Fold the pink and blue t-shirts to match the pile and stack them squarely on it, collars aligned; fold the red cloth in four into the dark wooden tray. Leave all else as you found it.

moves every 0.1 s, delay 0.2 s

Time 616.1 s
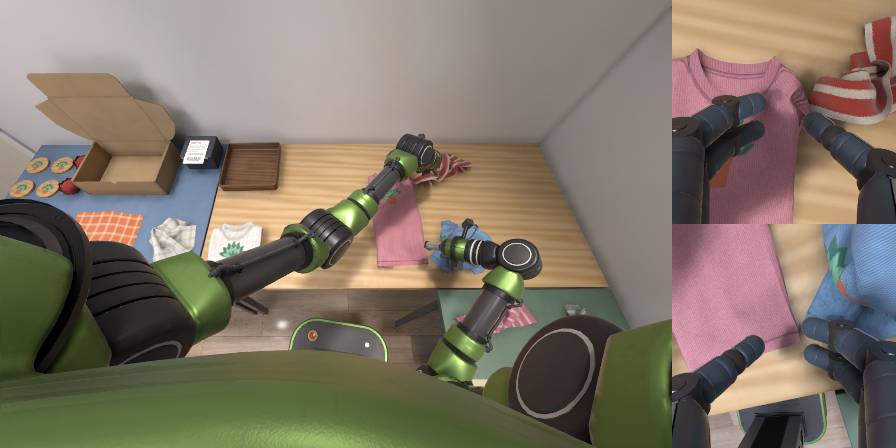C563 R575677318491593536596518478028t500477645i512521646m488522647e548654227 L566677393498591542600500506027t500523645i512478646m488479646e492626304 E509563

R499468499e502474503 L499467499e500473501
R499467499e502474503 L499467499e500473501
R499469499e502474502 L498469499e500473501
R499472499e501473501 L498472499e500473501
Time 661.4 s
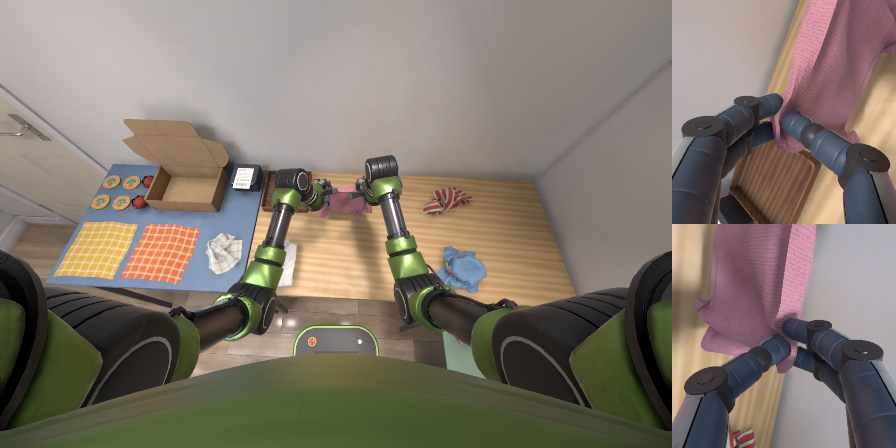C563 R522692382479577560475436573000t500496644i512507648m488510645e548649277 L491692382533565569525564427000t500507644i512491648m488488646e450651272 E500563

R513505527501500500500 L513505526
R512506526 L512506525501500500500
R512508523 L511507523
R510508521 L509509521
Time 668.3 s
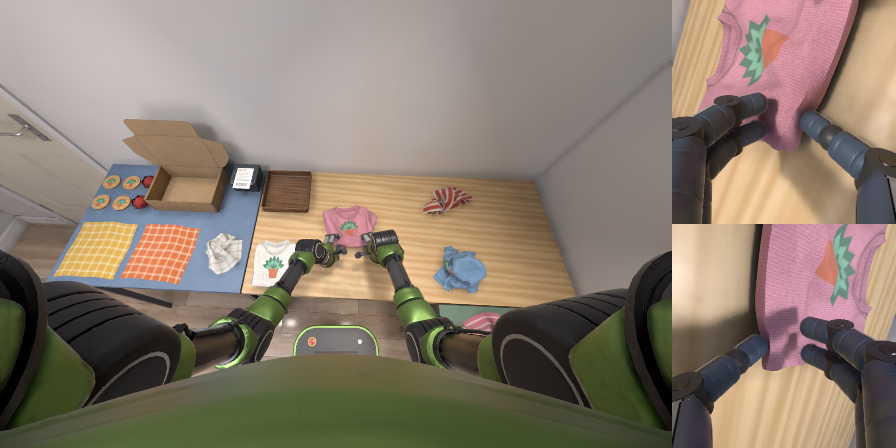C563 R531745352479576561476435572024t500479646i512520647m488520647e553655253 L499745351533564569525565428024t500521645i512480647m488480647e448654256 E500563

R500480480499500500500 L500480481499500500500
R500479482 L500480481499500500500
R500478483498500500500 L500478483498500500500
R500477484498500500500 L500477483
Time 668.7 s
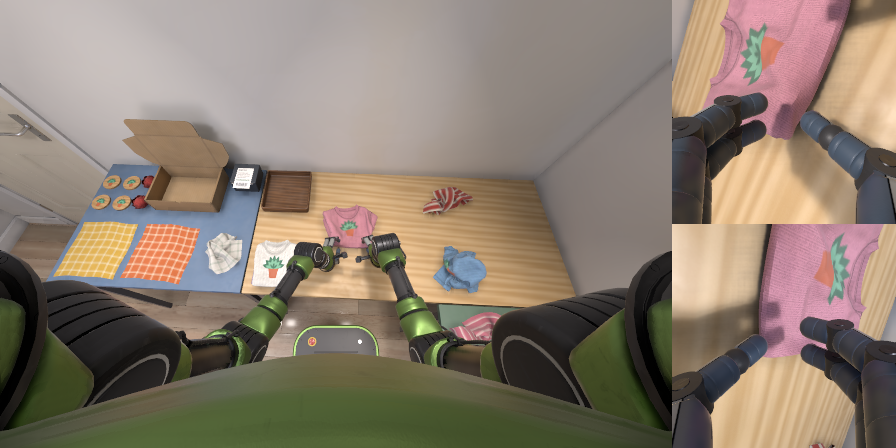C563 R531739346479576561475435572024t500479646i512520647m488520647e554655245 L500739346533565569525564427024t500521645i512480647m488480647e445655249 E500563

R500478485 L500478485
R500481488499500500500 L500481488499500500500
R499486491 L500486492
hold
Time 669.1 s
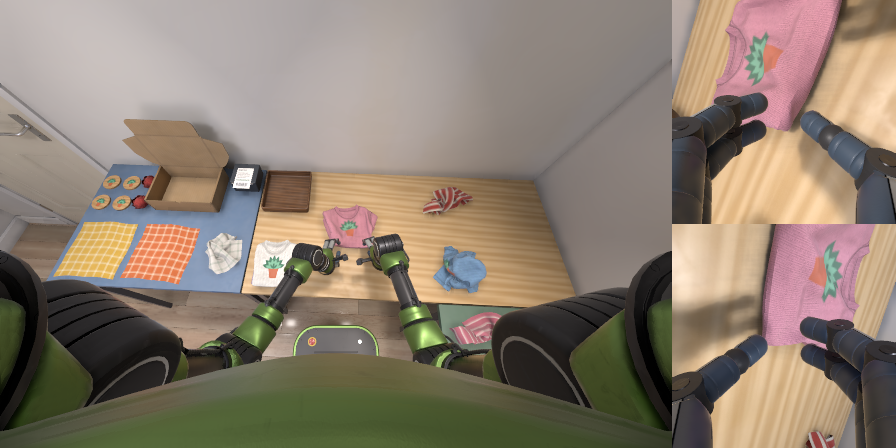C563 R531732341480578559475437574024t500479646i512520647m488520647e556655239 L500733340532566567525563426024t500521645i512480647m488480647e442655242 E500563

L500496498
hold
hold
hold
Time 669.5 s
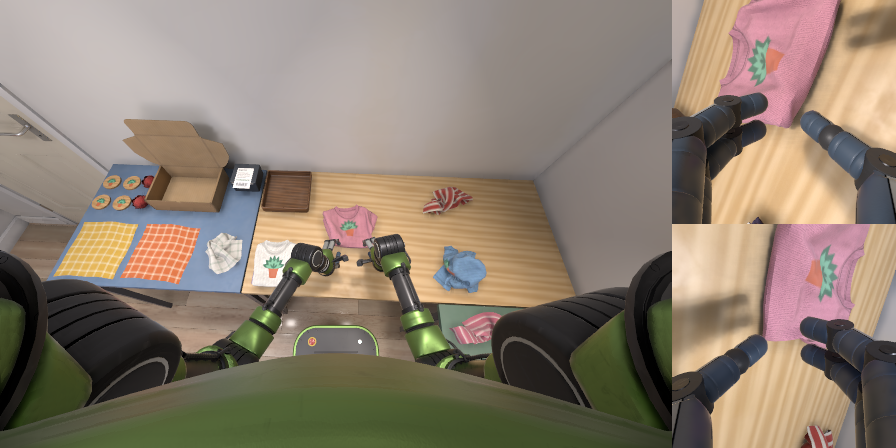C563 R531729339480578559475437574024t500479646i512520647m488520647e556654237 L500729339532567567525562426024t500521645i512480647m488480647e441655240 E500563

R500499504500503501500t500497500i500503500m500504500 L499499503499498499500t500503500i500497500m500497500
R500498510499507503500 L499499508497495499500
R500497520499513504500 L498498517495490498500t500503500
R500497526498517506500 L498497523493487497500
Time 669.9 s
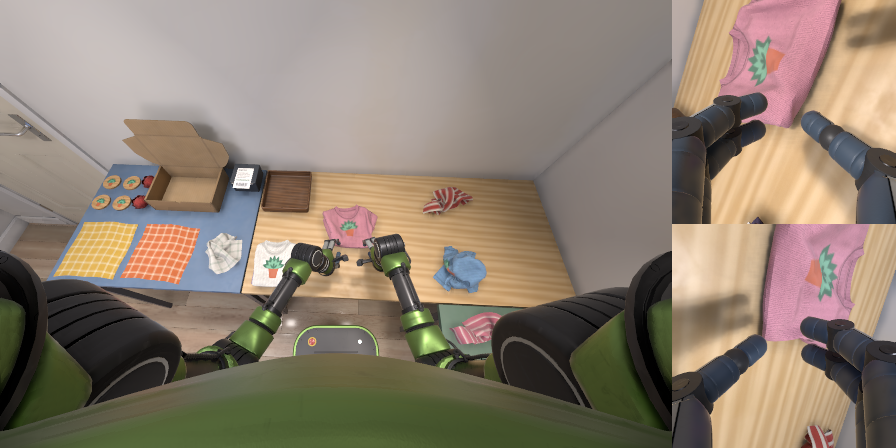C563 R531729339480578559476437574027t500477646i512521647m488521647e556654237 L500729339532567567526562426027t500523646i512479647m488478647e441655240 E500563

R500496530498520506500 L498496527492485497500
R501495531498521507500 L498495527492484497500
R501494530498521507500 L497495526492484497500
R502493530497521507500 L496494526492484497500
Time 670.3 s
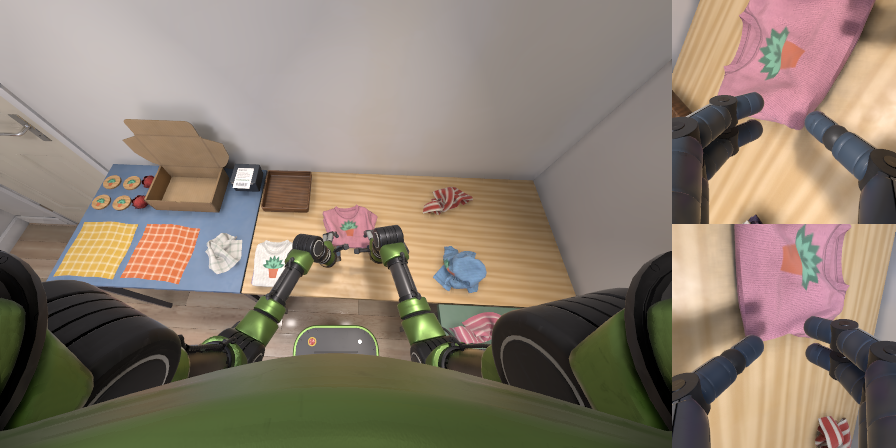C563 R531728348486578561494438578031t500476646i512523647m488524647e555655244 L499728346525571566538555426031t500525646i512477647m488477647e444655246 E500563

R501493528497521507500 L496493525491484497500
R501492528496521507500 L496492525491484497500
R502492527496521506500 L496492525491484497500
R502491527496520507500 L496491525491484497500
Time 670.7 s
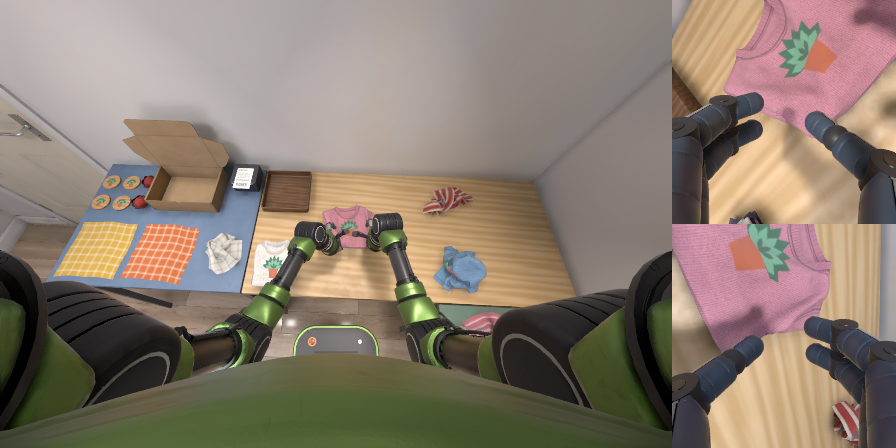C563 R532726357495579561517441579031t500476646i512523647m488524647e553655253 L497727355516577562553547429031t500525646i512477647m488477647e447654254 E500563

R502490526495520507500 L496490524491485496500
R502489526495521507500 L496489523491485496500
R501489525495521507500 L495488522491485497500
R501489524495521507500 L494487522491484497500
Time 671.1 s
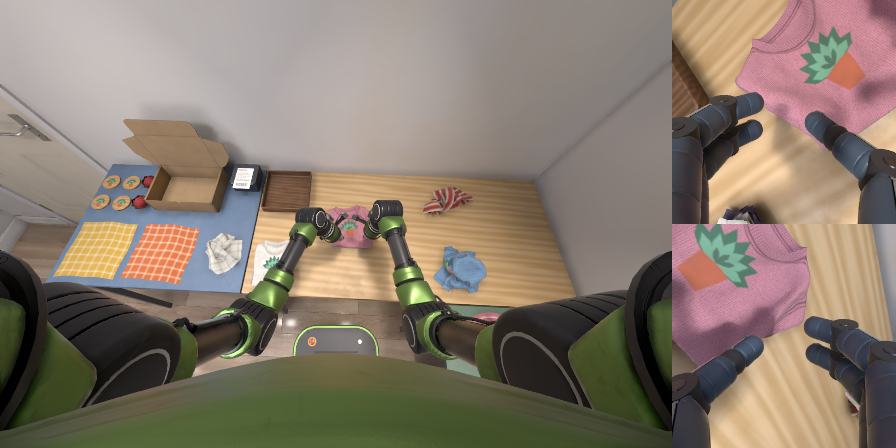C563 R532724366502582557539447575031t500476646i512523647m488524647e552653262 L496724363509582556566537435031t500525646i512477647m488477647e450653262 E500563

R501487523494520507500 L494486521490485497500
R501486522493520507500 L494485521490485497500
R501485521493520507500 L494485521490485497500
R501485520493520507500 L495484520491485497500
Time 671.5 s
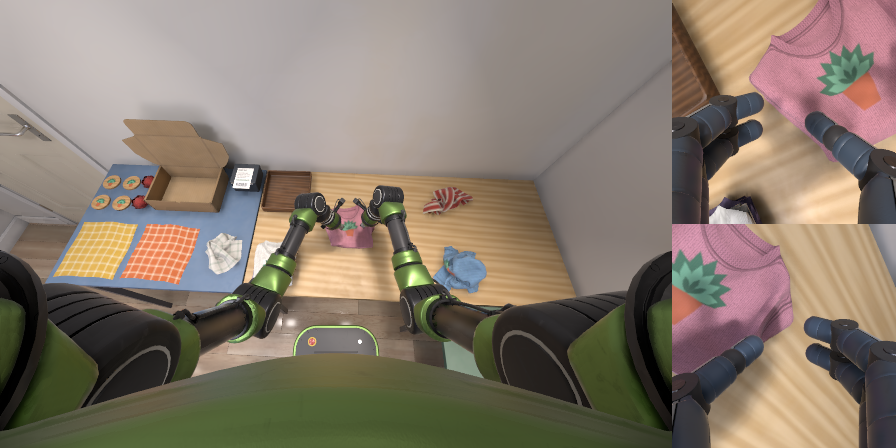C563 R533720374508586550560455567031t500476646i512523647m488524647e551651272 L494721370503588548578528444031t500525646i512477647m488477647e452651270 E500563

R500484520493519507500 L495483519491485497500
R500483519492519507500 L494481519490485497500
R500481518492519507500 L493480518490485496500
R500480517491519507500 L493479518490485496500
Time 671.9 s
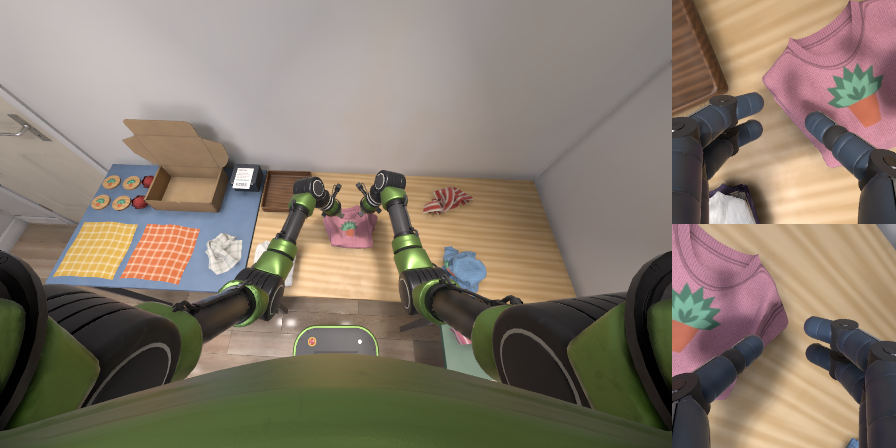C563 R533716380512591541576466555031t500476646i512523647m488524647e550648281 L492716376498592539587520455031t500525646i512477647m488477647e454648279 E500563

R499479517491519507500 L494479517490485497500
R498478517491519508500 L493478517489485497500
R497477515490519508500 L494476516489486497500
R497476514490518508500 L493475515489486496500
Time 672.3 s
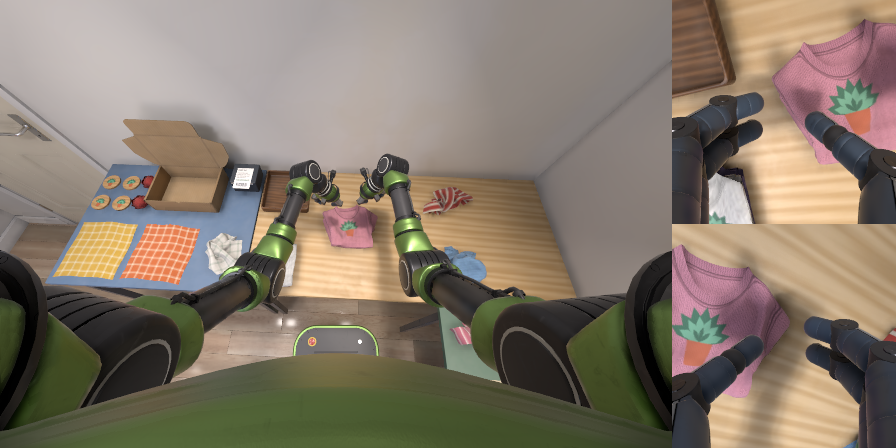C563 R533710386512595529589477540031t500476646i512523647m488524647e550643290 L490710382497596527594512469031t500525646i512477647m488477647e455644287 E500563

R497474514490518508500 L493474514490486497500
R497473513489518507500 L493473514490486497500
R497471513489518508500 L493471514489486497500
R496470512489517508500 L493471513489486497500
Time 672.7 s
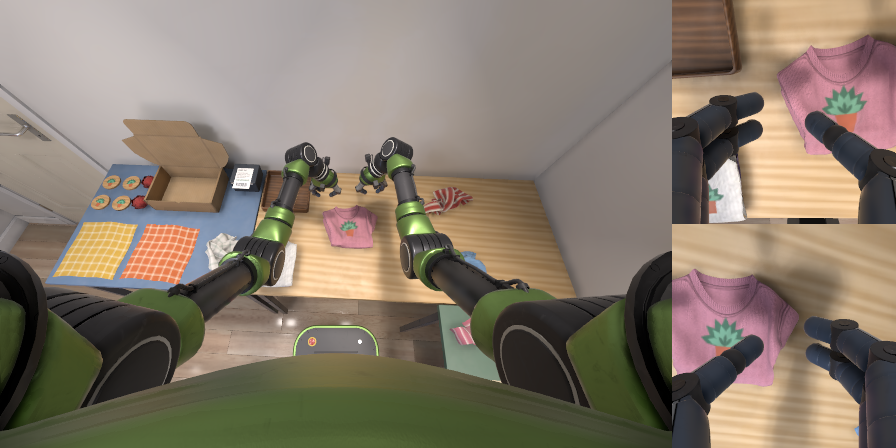C563 R532703391508598516597488523031t500476646i512523647m488524647e551638298 L488702386497599515598505483031t500525646i512477647m488477647e455639295 E500563

R496473510490514507500 L493474511490488497500
R497478507492511505500 L495479508493491497500
R498485503495507503500 L497486504496494498500
L498492501498497499500
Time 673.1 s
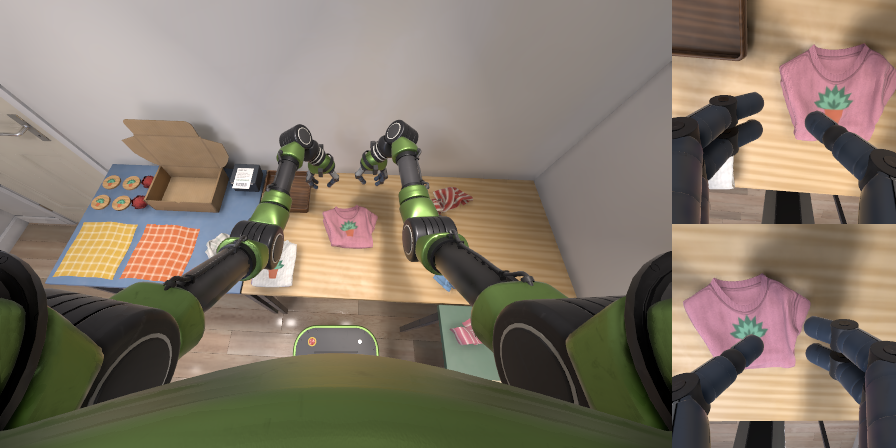C563 R531694394502600503600498506031t500476646i512523647m488524647e551632306 L486694390499600503600501497031t500525646i512477647m488477647e454634303 E500563

hold
hold
hold
hold
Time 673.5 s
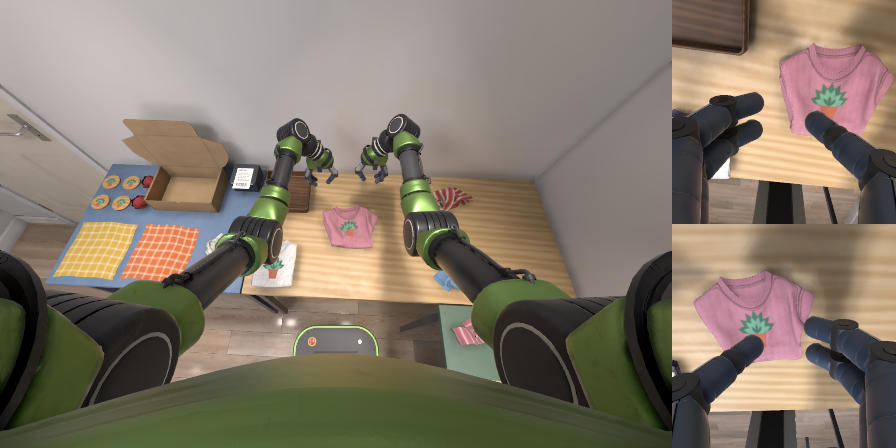C563 R531691395500600499600500501031t500476646i512523647m488524647e552630308 L485691391500600500600500501031t500525646i512477647m488477647e454632305 E500563

R500501499 L500501499
R500504499e500502503 L500504499e501502503
R500510499e500509503 L500510499e501509503
R500518498e500517503 L500518499e500517503
R500525499e500522503 L500525499e500522503
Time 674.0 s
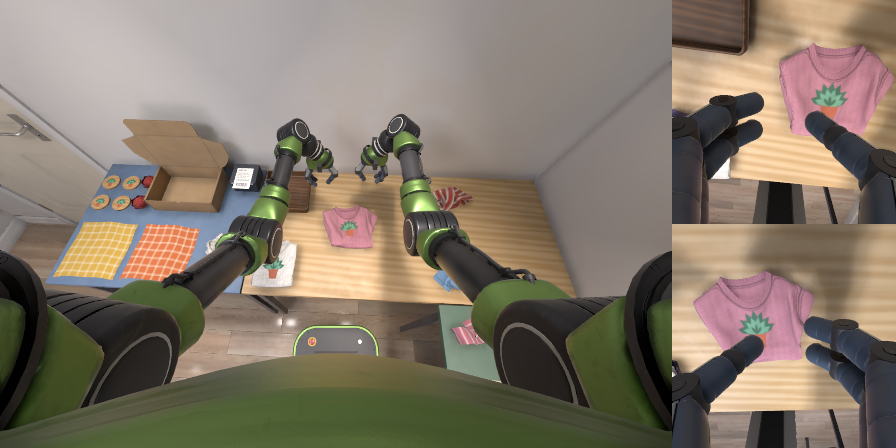C563 R531692395500600500600500501031t500476646i512523647m488524647e552630309 L485692391500600500600500501031t500525646i512477647m488477647e454632305 E500563

R500531499e500524503 L500531499e500525503
R499533499e500525504 L500533499e500526503
R499531499e500526503 L499531499e500526503
R499530498e500526503 L499530498e500526503
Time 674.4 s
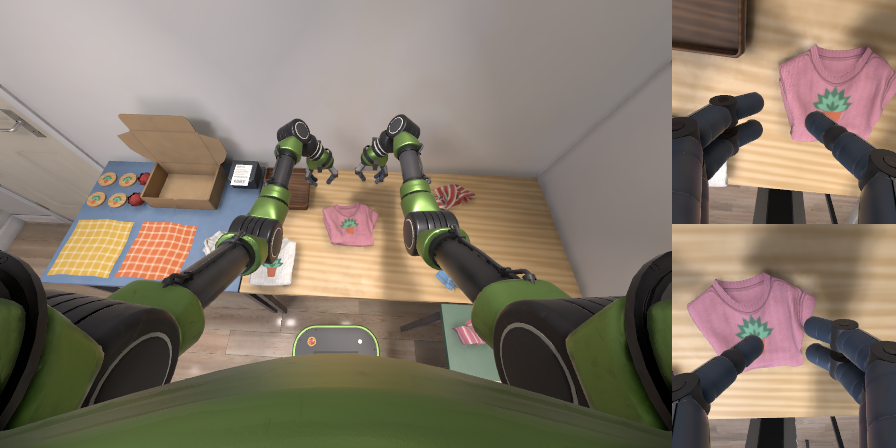C563 R531692395500600500600500501031t500476646i512523647m488524647e552630309 L485692392500600500600500501031t500525646i512477647m488477647e454632306 E500563

R500527498e500525503 L499527498e500526503
R500527498e500525503 L500527498e500525503
R500526499e500525503 L500526499e501525503
R500526499e500525503 L500526499e501526503
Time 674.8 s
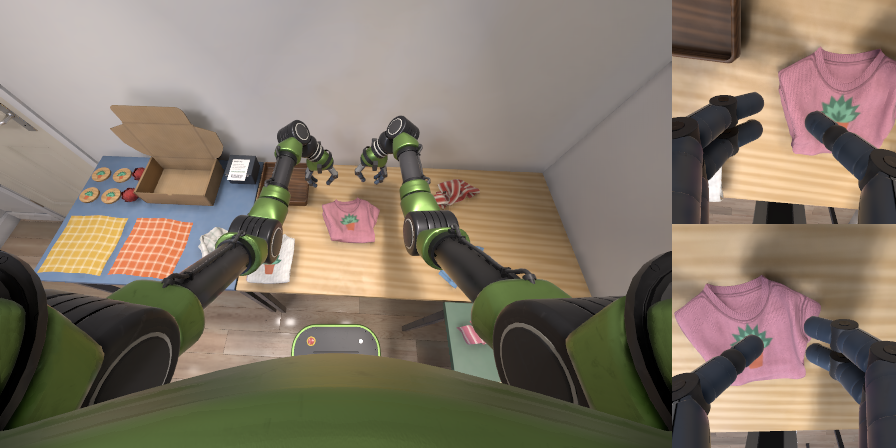C563 R530693395500600499600500501031t500476646i512523647m488524647e552630309 L485693391500600500600500501031t500525646i512477647m488477647e454632305 E500563

R500527499e500526503 L500527499e501526503
R500527499e500526503 L500527499e500526503
R500528498e500526503 L500529498e500526503
R500527498e500525503 L500527498e500526503
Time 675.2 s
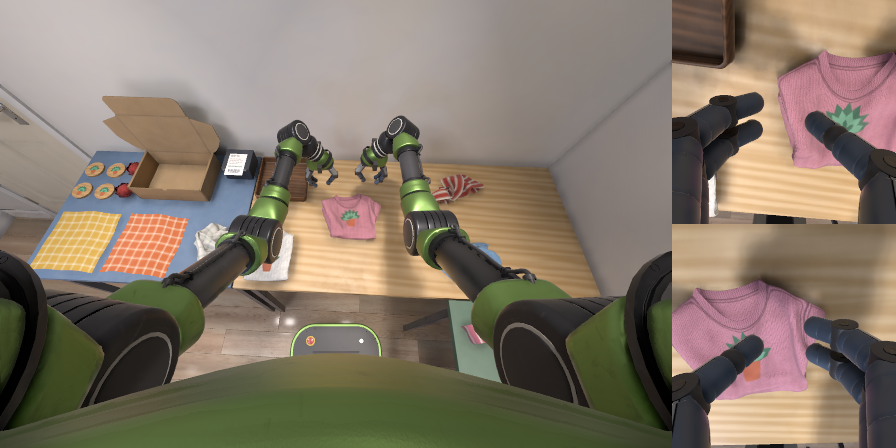C563 R530693395500600500600500501031t500476646i512523647m488524647e552630309 L485693392500600500600500501031t500525646i512477647m488477647e454632306 E500563

R500526498e500525503 L500526498e500525503
R500526499e500525503 L500526499e500525503
R500527499e500525503 L499527499e500525503
R500526499e500525503 L499526499e500525503
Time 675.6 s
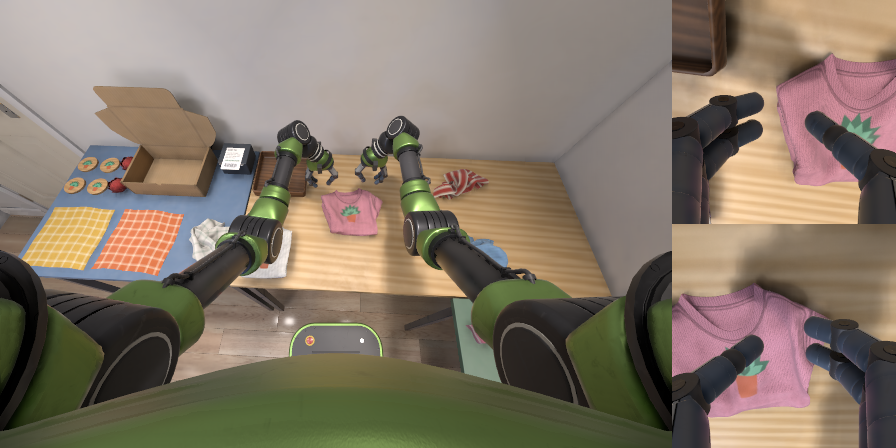C563 R531693395500600500600500501031t500476646i512523647m488524647e552630309 L485693391500600500600500501031t500525646i512477647m488477647e454632305 E500563

R500523499e500525502 L499523499e500525503
R499517499e500524502 L500517499e500524502
R499511498 L500510499
hold
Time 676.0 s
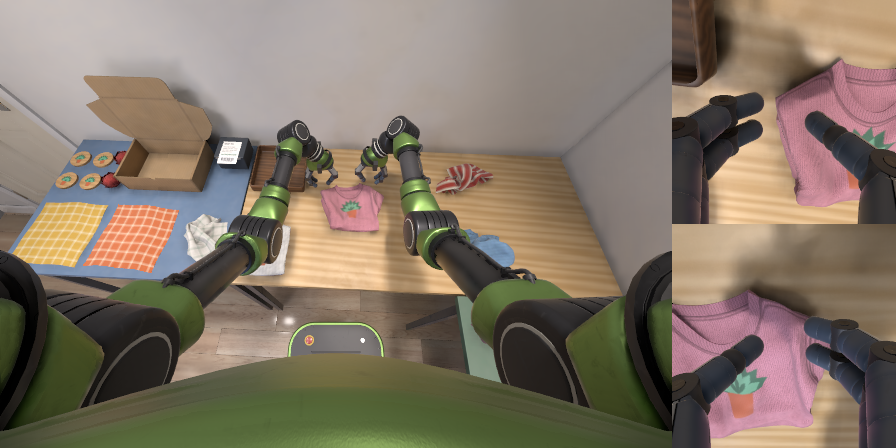C563 R531693395500600500600500501031t500476646i512523647m488524647e552630309 L485693392500600500600500501031t500525646i512477647m488477647e454632306 E500563

hold
hold
R500503499 L500504498
R500507499 L501508498
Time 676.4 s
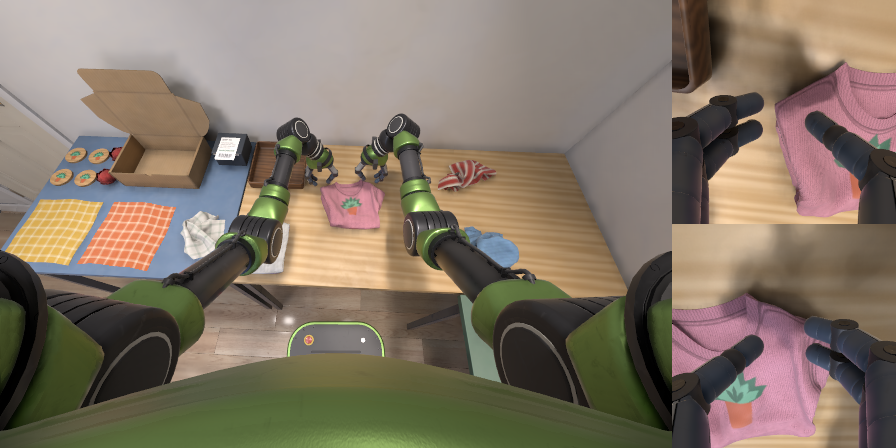C563 R530691395500600500600500501031t500476646i512523647m488524647e552630309 L485691392500600500600500501031t500525646i512477647m488477647e454632305 E500563

R500513498 L502514498
R500517497 L503518499
R500520497 L503520499500500501500
R500521497 L503521498
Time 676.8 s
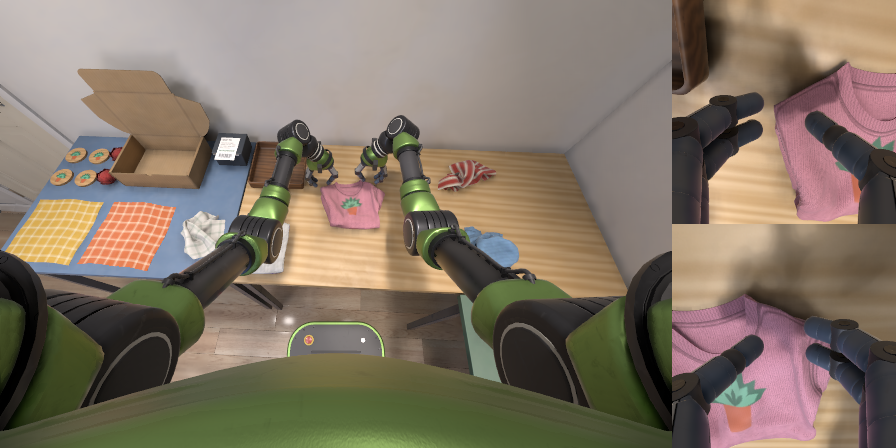C563 R530693395500600499600500501031t500476646i512523647m488524647e552630309 L486693391500600500600500501031t500525646i512477647m488477647e454632306 E500563

R500518497 L502519498
R500514497501500500500 L502515498
R500509497 L501509498
R500504498
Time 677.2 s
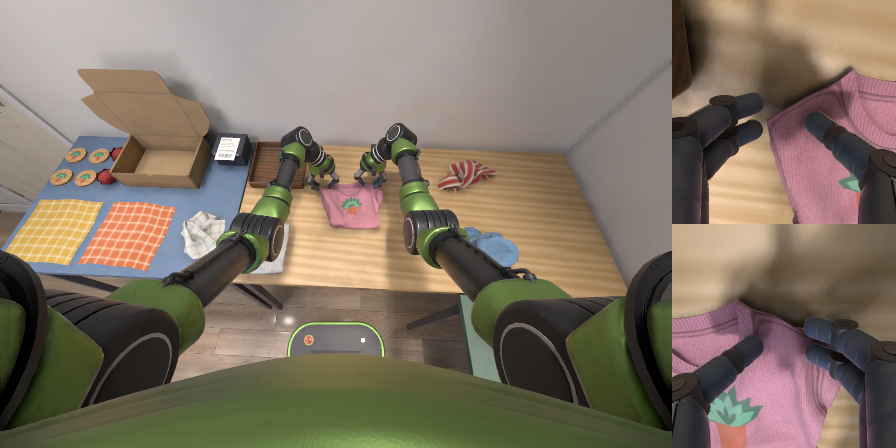C563 R530700395500600499600500501031t500476646i512523647m488524647e552629309 L487700391500600500600500501031t500525646i512477647m488477647e455631307 E500563

hold
hold
hold
hold
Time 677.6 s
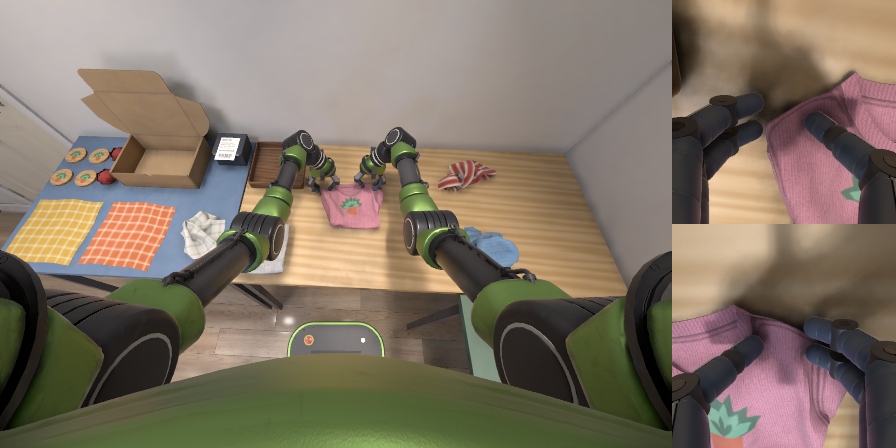C563 R530702394500600500600500501031t500476646i512523647m488524647e552630309 L487702391500600500600500501031t500525646i512477647m488477647e455630307 E500563

R500500499 L500500499
R500501498 L500501498
L500502499
L499502499
R500500499 L499503499
R500501499 L499503499
L500503498
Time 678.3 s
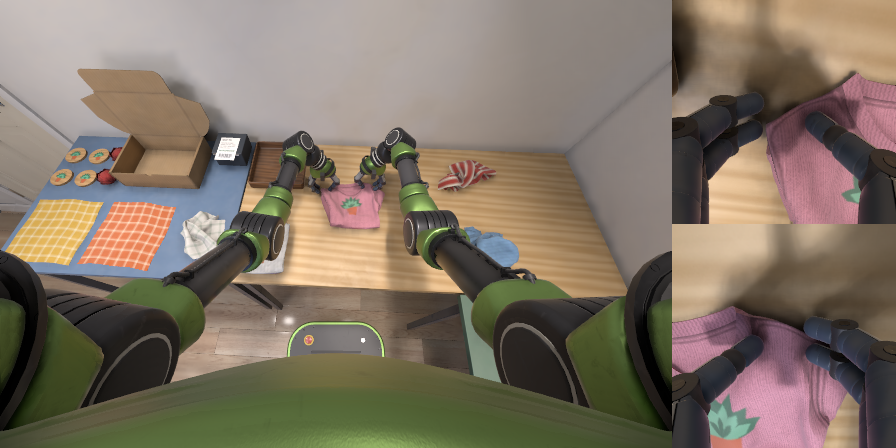C563 R531703394500600500600500501031t500476646i512523647m488524647e552630309 L487703391500600500600500501031t500525645i512477647m488477647e455630307 E500563

R499501499
hold
R499501499
Rt500499500
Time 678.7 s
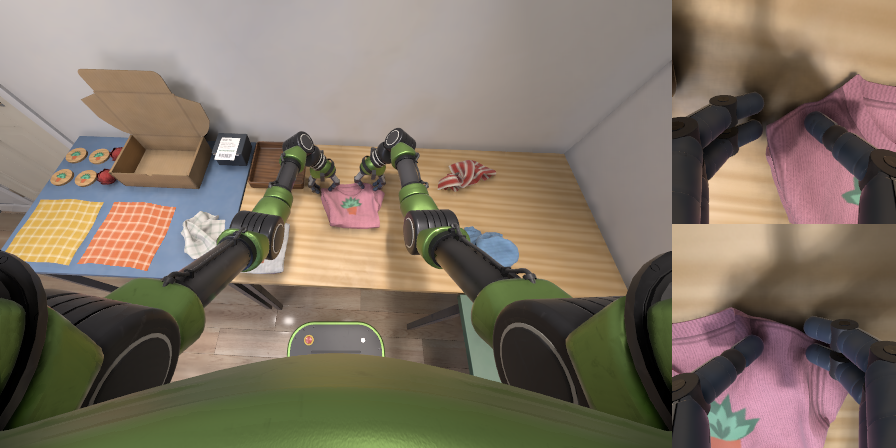C563 R530703395500600500600500501031t500476646i512523647m488524647e552629310 L487704392500600500600500501030t500524645i512477647m488477647e455630308 E500563

hold
R500501499m500499499
Lt500501501
hold
Rt500499500
Lt500502501
hold
Rt500504500i500495500m500496500 Lt500496500i500505500m500505500
L500502499t500495500
R500501498t500504500i500495500 Li500505500m500505500
Rt500504500i500495500m500496501 L501502499t500495500i500505500m500505500
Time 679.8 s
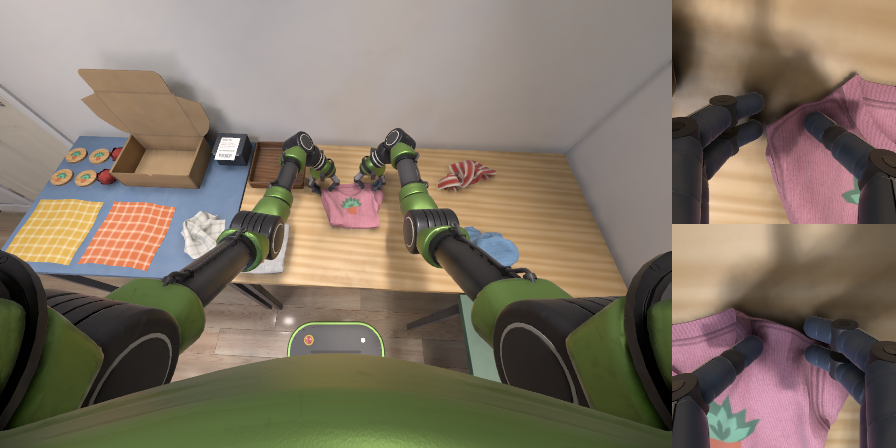C563 R530704395500600500600500501029t500476645i512523647m488522646e552629310 L487704392500600500600500501029t500524645i512477647m488477647e455630308 E500563

R500502498t500504500i500495500 Lt500495500i500505500m500505500
Rt500505500i500495500m500496500 L501501498i500505500m500505500
Rt500505500i500495500m500495500 Lt500495500i500505500m500505500
Rt500505500i500495500m500495500 L501502498t500495500i500505500m500505500
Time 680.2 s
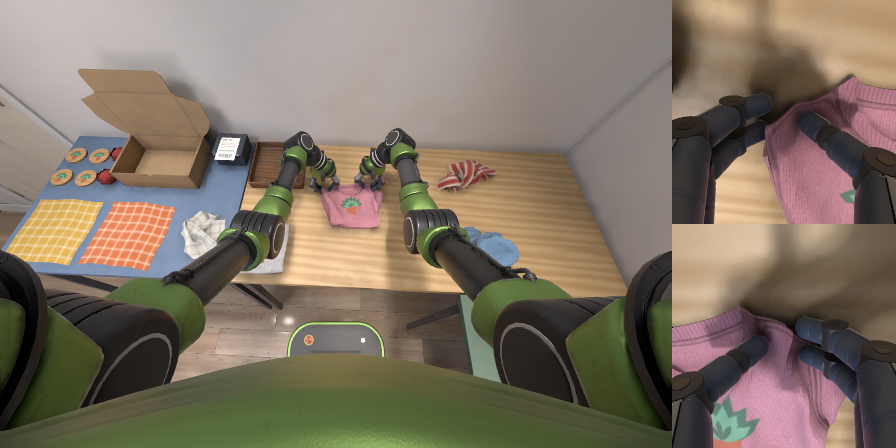C563 R530704395500600500600500501020t500480645i512516647m488518647e552629310 L488704392500600500600500501018t500519645i512484647m488483647e455630308 E500563

R501501498t500505500i500495500m500495500 Lt500495500i500505500m500506500
R501501498t500505500i500495500m500495500 L501502498t500499500i500506500m500506500
Rt500506500i500494500m500495500 Lt500501500i500506500m500506500
Rt500506500i500494500m500495500 Li500506500m500506500
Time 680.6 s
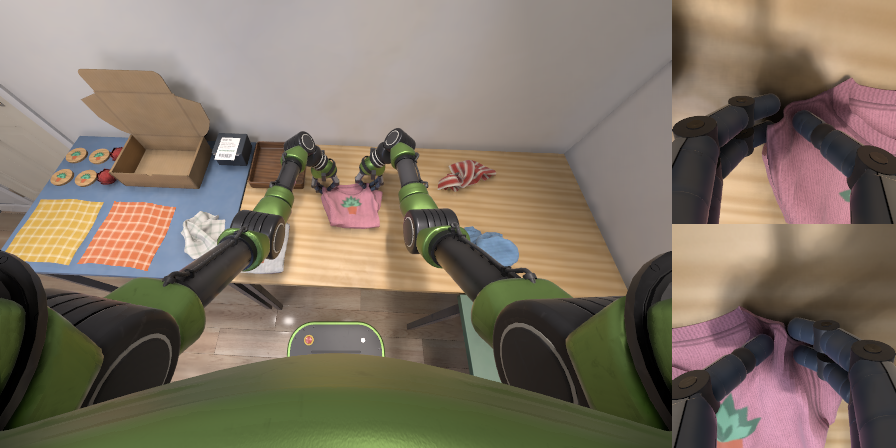C563 R530704395499600500600501501011t500484646i512511647m488513647e552629310 L488704392500600500600500501008t500515646i512489647m488489647e455630308 E500563

R501502498t500501500i500494500m500495500 Li500506499m500507499
Ri500494499m500495500 Li500506499m500507499
Rt500499499i500495499m500494500 L500502499t500491497i500507497m500508496
Rm500494499 Lt500480491i500514493m500515492
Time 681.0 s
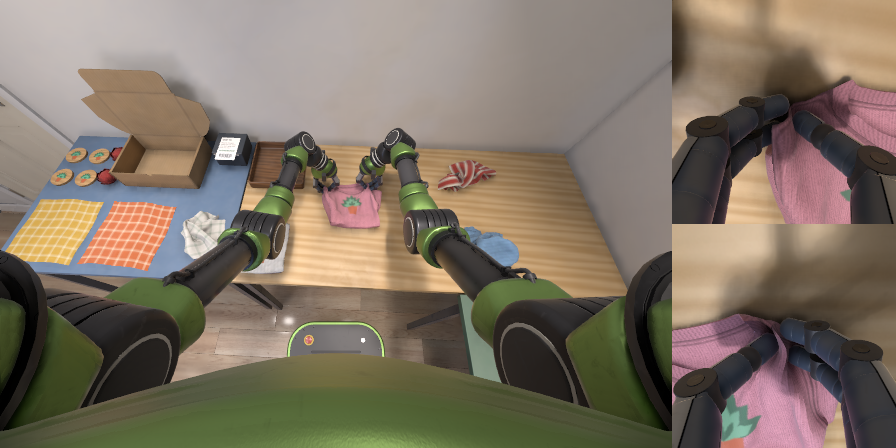C563 R530704395499600500600501501002t500488646i512505647m488508647e552629310 L488704392500600500600500501002t500515645i512496647m488495647e456630308 E500563

Rm500494499 Lt500471483i500520487m500522486
Rt500511496i500493497m500493497 Lt500472484
Rt500522490i500485492m500486492 L499501498
Rt500531482i500477486m500479487 Lt500474485i500519489m500520488
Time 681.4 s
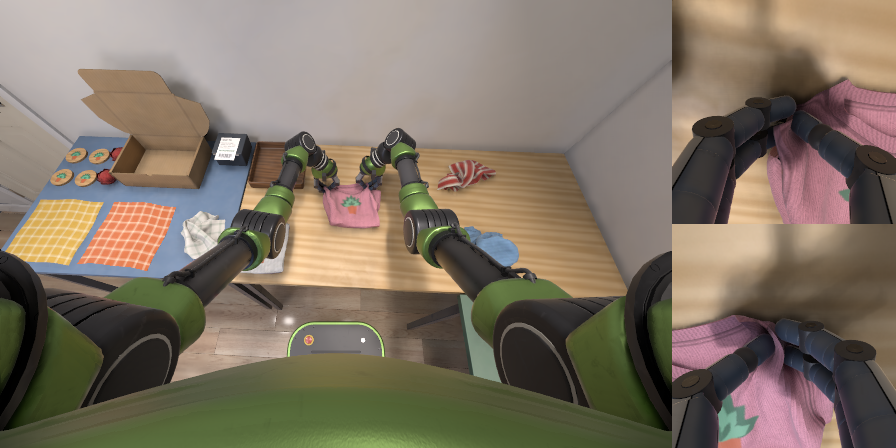C563 R530704395499600500600500501000t500485646i512502647m488503647e552629310 L488704392500600500600500501000t500512644i512500645m488499645e455629308 E500563

R500501498
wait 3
R500497498 L498497498
R500493497 L498493497
R500488496 L498488496
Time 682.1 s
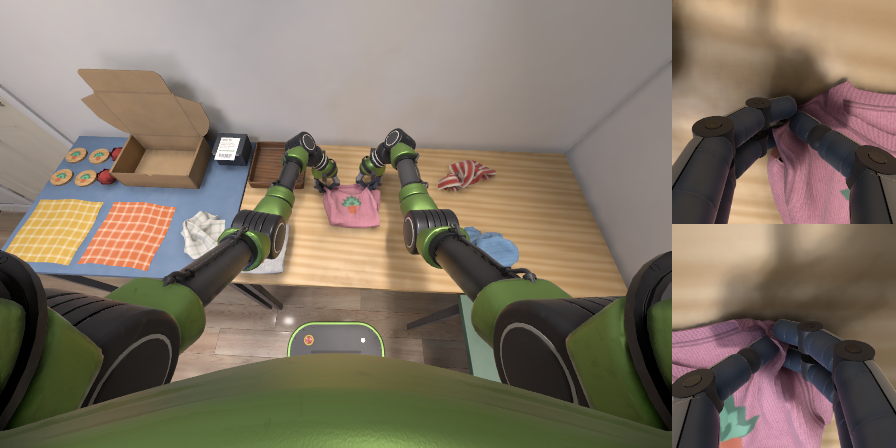C563 R530704395500600500600500501000t500489644i512501646m488502645e552629310 L489704392500600500600500501000t500512644i512500645m488499645e456630308 E500563

R500483495 L498483495
R500480494 L498480494
R500479492499500499500 L498479492
R500479492 L499478492
